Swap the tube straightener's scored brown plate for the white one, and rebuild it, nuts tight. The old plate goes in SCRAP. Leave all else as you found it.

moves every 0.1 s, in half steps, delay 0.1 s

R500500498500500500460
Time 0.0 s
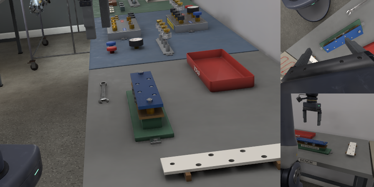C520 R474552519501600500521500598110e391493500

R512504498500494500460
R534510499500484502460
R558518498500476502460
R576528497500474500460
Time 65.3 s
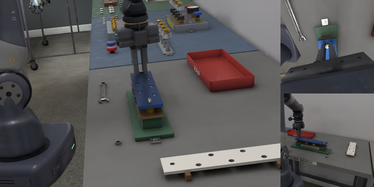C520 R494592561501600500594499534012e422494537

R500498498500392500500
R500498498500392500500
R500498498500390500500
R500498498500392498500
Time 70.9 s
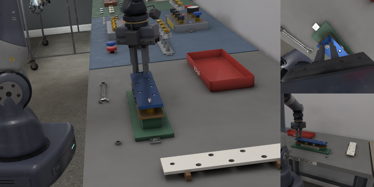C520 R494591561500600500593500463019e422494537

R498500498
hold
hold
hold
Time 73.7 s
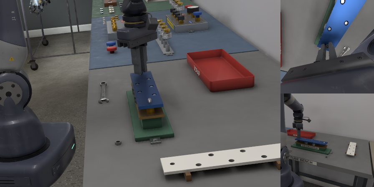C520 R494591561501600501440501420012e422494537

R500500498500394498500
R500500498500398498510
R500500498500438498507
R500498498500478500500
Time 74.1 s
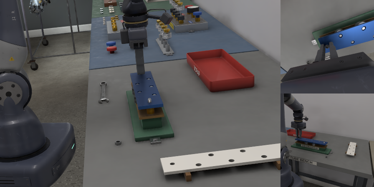C520 R494591561501600501511501401020e422494537

R498498500
hold
hold
hold
R500500498500544500500
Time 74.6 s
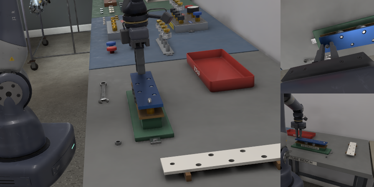C520 R494591561500600501515500401019e422494537

R500500498500590500500
R500500498500608500500
R498498498500606500500
R498498500500608500500
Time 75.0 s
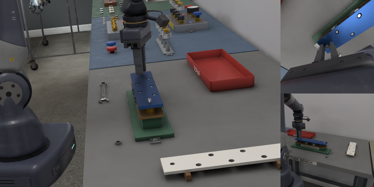C520 R494591561501600501463501407019e422494537

R500500500500606500500
R500500498500608500500
R500498498500606500500
R498498498500608500500
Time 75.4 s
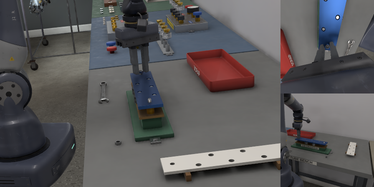C520 R494591561501600500408501462019e422494537

R498500500502608500500
R498500500502608500500
R500498498500608502500
R500498498500608502500
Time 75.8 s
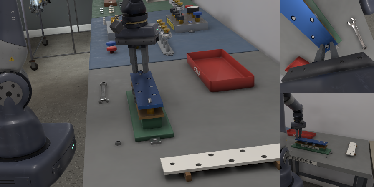C520 R494591561501600501408501540019e422494537

R500500498500608500500
R498500498500610500500
R498500500500610500500
R500500500500608500500
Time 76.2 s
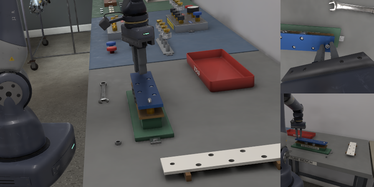C520 R494591561501600500466500594019e422494537

R500500498502608500500
R500498498502608500500
R498498498500608500500
R500500500500606500500
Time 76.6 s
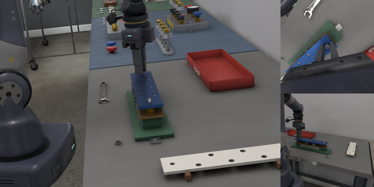C520 R494591561501600501545499589019e422494537

R500500500500608500500
R500498498500608500500
R498498498502608500500
R498500498502608500500
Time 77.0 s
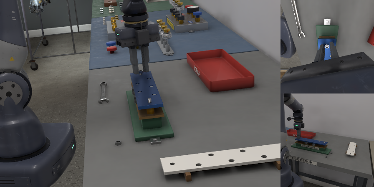C520 R494591561501600500595499530019e422494537

R498500500500600500500
R500500500500564500500
hold
hold
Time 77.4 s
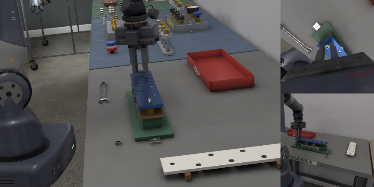C520 R494591561501600500593499464019e422494537

R500498498500500500481
hold
hold
hold
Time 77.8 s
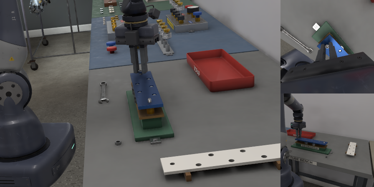C520 R494591561501600501593499463013e422494537

hold
hold
R500500498500456500500
R500500498500410500500
R500500498500394500500
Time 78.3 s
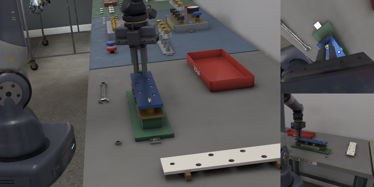C520 R494591561501600501599499485012e422494537

R500500498500392500500
R500500498500392498500
R500500498500394498500
R500500498500392500500
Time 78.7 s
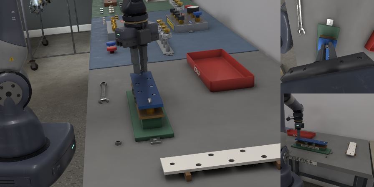C520 R494591561501600501579499561012e422494537

R500500498500394500500
R500500498500392498500
R500500498500392498500
R500500498500392498500
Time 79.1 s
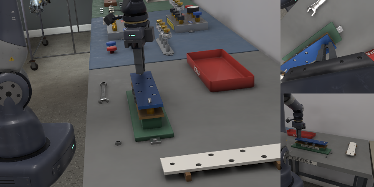C520 R494591561501600501511499599012e422494537

R500500498498392500500
R500498498498392500500
R500498498500392498500
R500500498500392498500
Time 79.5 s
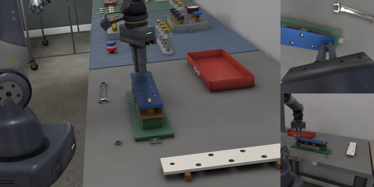C520 R494591561500600500437500577012e422494537

R500500498500392498500
R500500498500394500500
R500500498500392500500
R500500498500392498500
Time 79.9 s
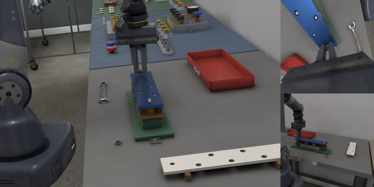C520 R494591561500600501400500508012e422494537

R500500498500392498500
R500500498500394498500
R500500498500392498500
R500498498500390498500
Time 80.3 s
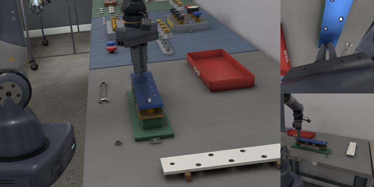C520 R494591561501600501425501433012e422494537

R500498498500392498500
R500500498500392498500
R500500498500402500510
R500500498500436500507
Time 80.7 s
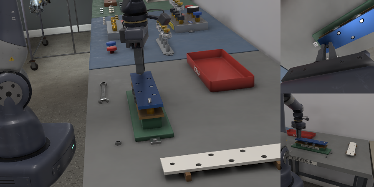C520 R494591561501600501496501400012e422494537

hold
hold
hold
hold
R500498500500544500500
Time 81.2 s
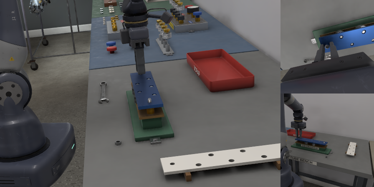C520 R494591561501600501514500401019e422494537

R500498500500588500500
R498500498500606500500
R498500498500608500500
R500498498500610500500
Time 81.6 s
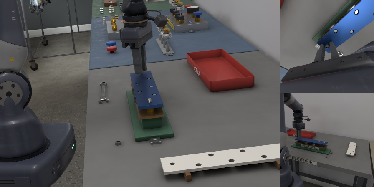C520 R494591561501600500454501411019e422494537

R500498500500606500500
R498500498500608500500
R498500498500606500500
R500500498502608500500
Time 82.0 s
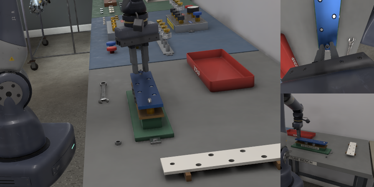C520 R494591561501600500404501471019e422494537

R500498500502608500500
R500498500500608502500
R500500498500606502500
R498500498500608500500
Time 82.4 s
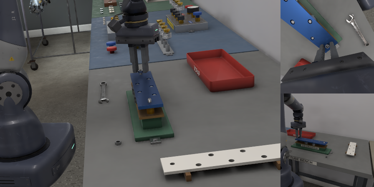C520 R494591561501600500413500549019e422494537

R498500498500610500500
R500498500500610500500
R500500500500606500500
R498500498502606500500
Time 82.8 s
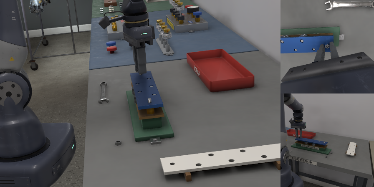C520 R494591561501600500476500597019e422494537

R498500498502608500500
R500498498500608500500
R500498500500606502500
R500500500500606500500
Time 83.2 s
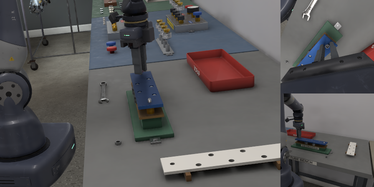C520 R494591561501600500553499585019e422494537

R500500498500608500500
R498498498500608500500
R498498498502608500500
R498500500502608500500
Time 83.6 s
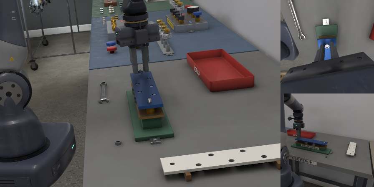C520 R494591561501600500598499520019e422494537

R500500498500600500500
R500500498500564500500
R500498500500524500500
hold
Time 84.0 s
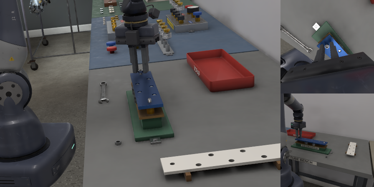C520 R494591561501600501593499463019e422494537

R498500498500498500481
R498500498
R500500498500500500500
hold
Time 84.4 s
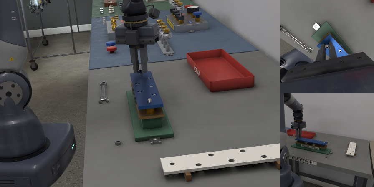C520 R494591561501600501593499463013e422494537

hold
hold
R500498498500456500500
R500498498500410500500
R500498498500394498500
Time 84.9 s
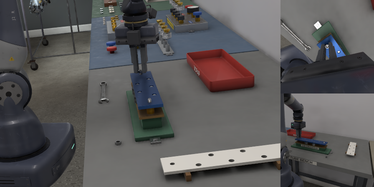C520 R494591561500600501599500485012e422494537

R500498498500394498500
R500498498500394500500
R500498498500392500500
R500498498500390500500
